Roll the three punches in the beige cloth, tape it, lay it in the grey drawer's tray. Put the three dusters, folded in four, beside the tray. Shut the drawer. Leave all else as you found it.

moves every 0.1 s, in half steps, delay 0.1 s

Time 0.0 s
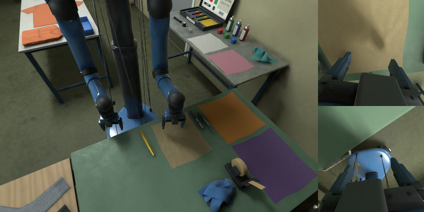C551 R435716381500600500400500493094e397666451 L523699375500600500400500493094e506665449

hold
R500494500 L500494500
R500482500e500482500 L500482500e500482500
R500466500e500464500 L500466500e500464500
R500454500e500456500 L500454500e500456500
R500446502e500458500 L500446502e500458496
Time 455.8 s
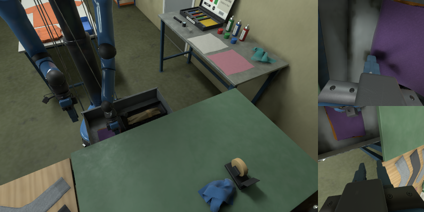C551 R393684375518591462538458417029e332646458 L441740376523584451465554576000e429637464

R500506500 L498504499e499510504
R499506502 L500508500e499510502
R499506502 L500508500e500508500
R500508500 L500508500e500508500
R500508500 L500508500e500508500
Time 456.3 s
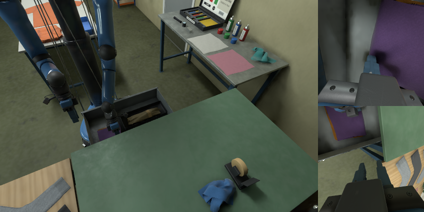C551 R393685376518591462538458417029e332648458 L441742376523584451465554576000e429639464

R500510500 L500508500e500510500
R500510500 L500510500e499510502
R500510500 L500510500e500510500
R500508500 L500510500e500510500
R500508500 L500510500e500510500
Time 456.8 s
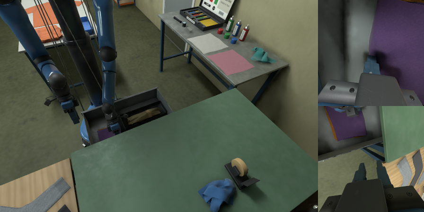C551 R393688376518591462538458417029e332651458 L441745376523584451465554576000e429642464

R500508500 L500510500e500510500
R500508500 L500508500e500508500
R500508500 L499508502e500508500
R500508500 L499508502e500508500
R500500500 L500500500e500500500
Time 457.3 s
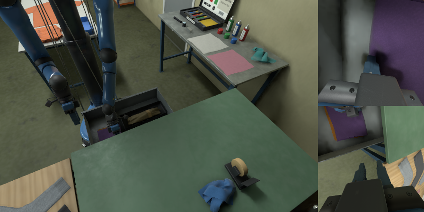C551 R393691376518591462538458417029e332653458 L441747376523584450465555576000e429644464

hold
hold
hold
hold
hold
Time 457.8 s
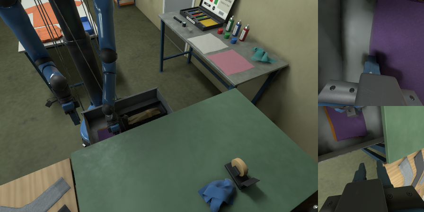C551 R393691375518591462538458417029e332653458 L441747376523584451465554576000e429645464

R500494500e500494500 L499496502e500494500
R500480500e500480500 L500482500e500480500
R500468500e500466500 L500468500e501466498
R500464500e500462500 L500462500e501460498
R500472500e500470500 L500472500e501470498
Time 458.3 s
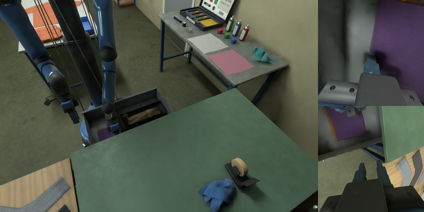C551 R393687375518591462538458417029e332650458 L441743376523584451465554576000e429641465

Re500488500 L500488500e501486498
Le500498500
hold
hold
hold
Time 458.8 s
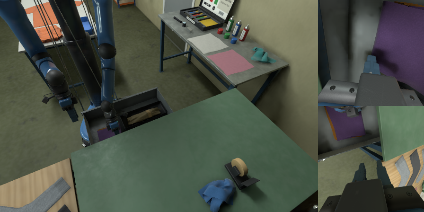C551 R393683375518591462538458417029e332646458 L441740376523584451465554576000e429637464

L501490504
L499478508502500501500
L496468511504500501500
L495460515506500502500
L495460522505500504500
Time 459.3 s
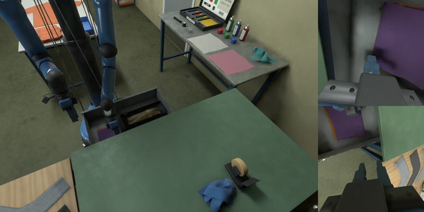C551 R393683375518591462538458417029e332646458 L441736377522585452465553577000e429640471

L496466526507500504500
L495476534509500505500
L496484543509500505500
L497490547511500504500
L497488547511500504500
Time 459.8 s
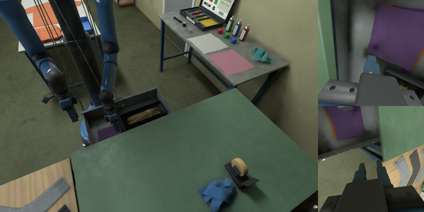C551 R393683375518591462538458417029e332646458 L440728386519589458463546581000e429644484

L497488547511500506500
L497490547511500506500
L496492537509500503500
L498494527506500502500
L500496513
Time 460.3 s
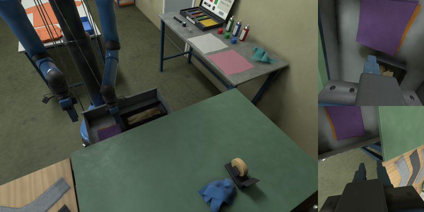C551 R393683375518591462538458417029e332646458 L439725398515593468461536585000e429645493

hold
hold
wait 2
L498498499
hold
hold
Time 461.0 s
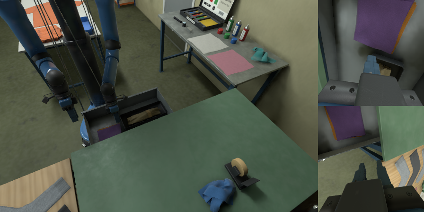C551 R393683375518591462538458417029e332646458 L438724400515594468461535585000e429645495

L501500498
hold
hold
R497498497501506498500 L501490503500498500500
R494494494502514494503 L503476505499496502500
R491490489505520491500 L504464508499496502500
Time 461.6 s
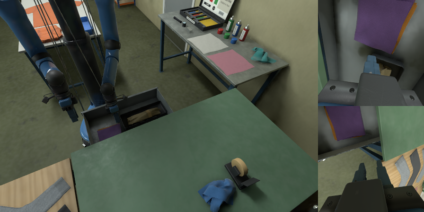C551 R393683375518591462536458417029e332646458 L439723399515594468461535585000e429645495

R489490484506526489500 L505456510497496501500
R487488483506528489500 L505452510497494501500
R487488483506530489500 L506452508497494501500
R487490483506530489500 L506452508497494501500
R487490483508528490500 L507452511497494501510
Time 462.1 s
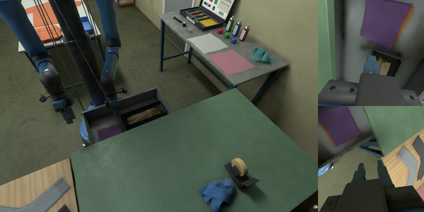C551 R390680371517591463511460409032e334646456 L440712402515593467456536582000e430646500

R487488483508528490500 L510454509496492501506
R487488483506530489500 L511456510493490502508
R487490483506530489503 L515458513491488503500
R489490484506528489500 L516460514488486504511
R487488483505528491500 L518462514488484504500
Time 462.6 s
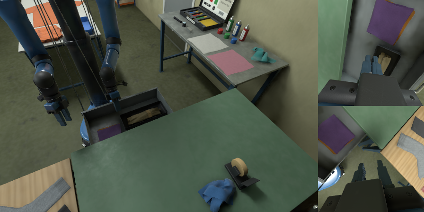C551 R386677366517592463481466408032e335646453 L443699405516592463449540576005e429646506

R487488483505528491504 L519460513488484504514
R487488483506528489500 L519460513490484505500
R487490483506530489500 L516460514488486504504
R489490484506530489500 L518460514489486503500
R489488484506528489500 L518460514489484503505
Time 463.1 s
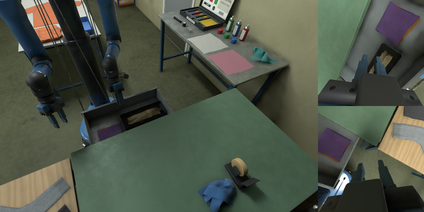C551 R382675362516592464454474415036e336645449 L448688409517588456436545563020e428645514

R487488483506528489500 L518460514488484504500
R487490483506528489503 L519460513488484504504
R487490483506530489500 L519460513488486504500
R487488481506530489500 L518460514488486504504
R487488481506528489500 L518460514488484504500
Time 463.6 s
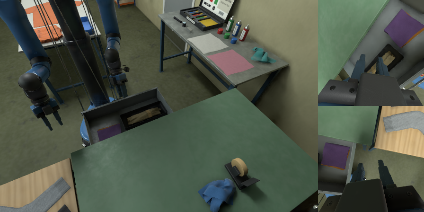C551 R379672357516592465430485430039e338645446 L453677412521583449426548548029e426644519

R489490484506528489500 L518460514488484504505
R489490484508528490500 L518460514489484503500
R486490485508528490500 L518462514491486503500
R490490486505524491500 L515468511492488504500
R493492489502516494500 L510478508493492502500
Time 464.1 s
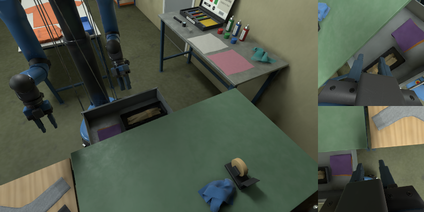C551 R375669352516593466413497451039e338644441 L458666416525578443419549531038e424644524

R496496494501508496500 L505488504496496501500
L502496501498498499503
L500500500500500500500
hold
hold
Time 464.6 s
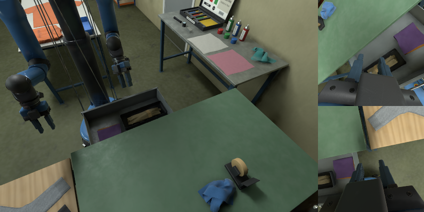C551 R374668351516593466409500458039e339644440 L460663417527577442417549526038e424643524

L500500500500500500503
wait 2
B500501500
B500505500
B501511500
B502517500
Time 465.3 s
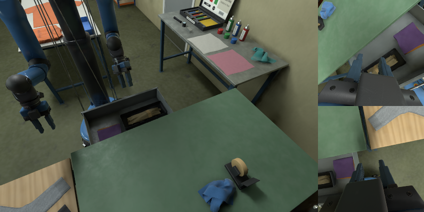C551 R375668351516593466409501458039e339644440 L460663417527577442417549526041e424643525

R506498502499500502500 B502523500
B503529500
B503534500
B504538500
B504542500
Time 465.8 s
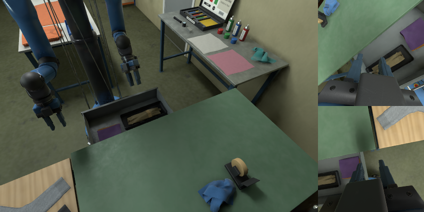C551 R388668355516593466409500458039e352644444 L473663422527577442417549526041e437643529

B504547500
B504551500
B505554500
R503498503 B506557500
B506560500
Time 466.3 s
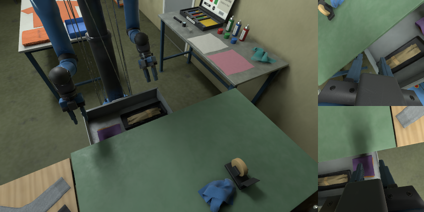C551 R413668364516593466409500458039e377644453 L498663431527577442417549526041e462643538

B506562500
B506563500
B506564500
B506565500
B506565500
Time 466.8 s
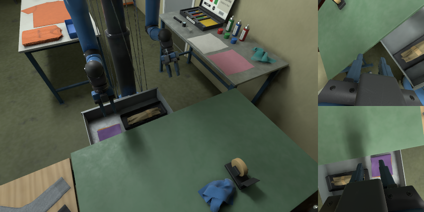C551 R446668375516593466409500458039e410644464 L531663442527577442417549526041e495643549

B506565499
B506564499
B506562500
B506560501
B505557500
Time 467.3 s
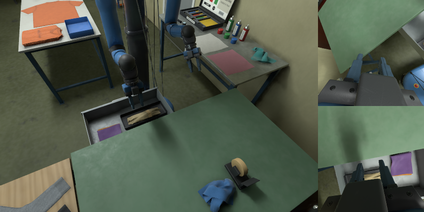C551 R479668387515593466409500458039e443644476 L564663453527577442417549527041e528643561

B505555500
B505551500
B505547500
B504543500
B503539500
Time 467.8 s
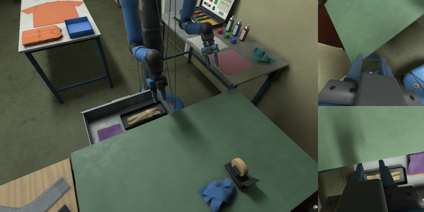C551 R507668397515593466409500458039e471644486 L592663463526577442417549526041e556643570

B503534500
B503528500
B502523500
L496498499 B502518500
B501512500
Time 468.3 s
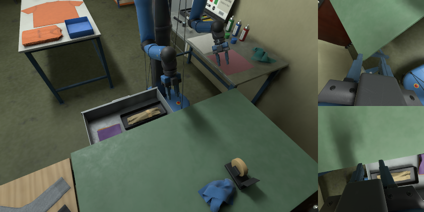C551 R524668403515593466409500458039e488644491 L609663469526577442417549526041e573643576

B501506500
B501502500
B504501500
B509501500
B515502500
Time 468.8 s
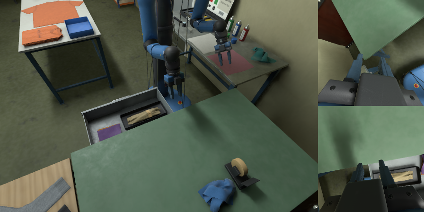C551 R527668403516593466409500458039e492644492 L612663470527577442417549526041e577643577

B520503500
B524504500
B527505500
B531505500
B533505500
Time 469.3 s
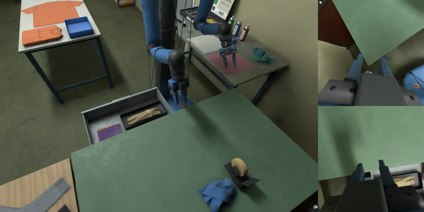C551 R534668393516593466409500458039e498644482 L619663460527577442417549526041e583643567

B536505500
B537505500
B539505500
B539506500
B540506500
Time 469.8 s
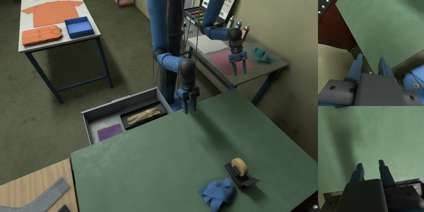C551 R544668376516593466409500458039e509644466 L629663443527577442417549526041e594643550

B539506500
B537506500
B535505500
B533505500
B530504500
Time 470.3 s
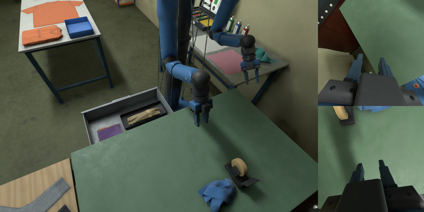C551 R556668359515593466409500458039e520644448 L641663425527577442417549527041e605643532

B526504500
B522503500
B518503500
B514502500
B509501500
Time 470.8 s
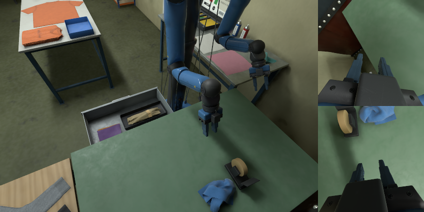C551 R564668347515593466409500458039e528644436 L649663413527577442417549527041e613643521

B504500500
hold
hold
hold
hold
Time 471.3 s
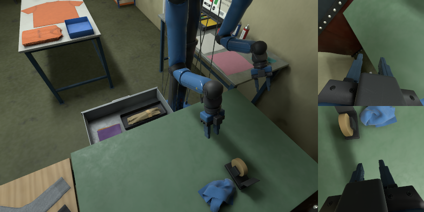C551 R564668345516593466409500458039e529644434 L650663411527577442417549526041e614643519

hold
hold
R500508500e500508500 L500508500e500508500
R499522502e500522500 L499522502e500522500
R499536502e500536500 L499536502e500536500
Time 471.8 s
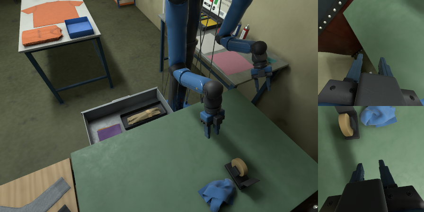C551 R565669345516593466409500458039e529644434 L650664411527577442417549527041e614644519

R500546500e499542502 L500546500e499542502
R500550500e499542504 L501550498e499542502
R500546500e499542502 L500546500e499540502
R500542500e500540500 L500542500e500540500
R500532500e501540496 L500532500e501540498
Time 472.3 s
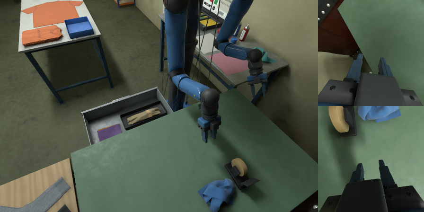C551 R565681345516593466409500458039e529655435 L650676411527577442417549527041e614654519

R500516500e502530494 L500516500e502534494
hold
hold
hold
hold
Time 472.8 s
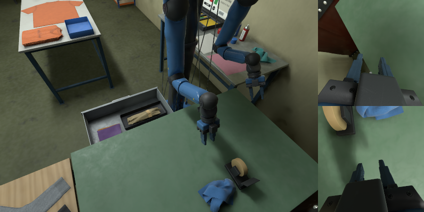C551 R565685345516593466409500458039e529661434 L650680411527577442417549526041e614661518

hold
hold
Re501508496 L500498500e501510498
R500498500e502516492 Le502520494
Re504522489 Le503528491
Re504526487 Le504534487
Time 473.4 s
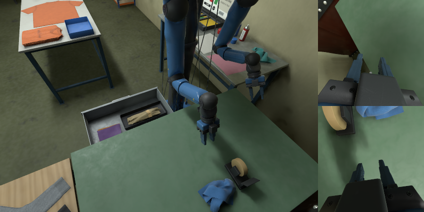C551 R565685345516593466409500458039e529663433 L650680411527577442417549526041e614663518

Re505532485 Le506540483
Re506534483 Le506542481
Re508534482 Le507544479
Re508534482 Le508544475
R500500500e508532482 Le508542475
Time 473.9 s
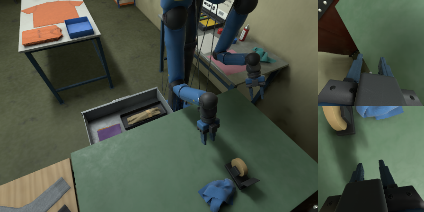C551 R565685345516593466409500458039e531671429 L650680411527577442417549526041e615673513

Re506528483 Le507538477
Re505524485 Le506532481
Re504518487 L499502502e505524485
R500502500 Le504516489
hold
